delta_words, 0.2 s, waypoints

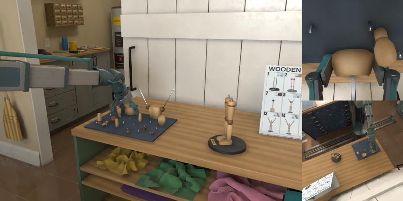R -111 449 1261, 25 85 47, -89 0 47, 62. Base. Camera 474, 0 30 95, 100 2 0

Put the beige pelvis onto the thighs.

R right 0 tipaway 0 close 10 B500500500
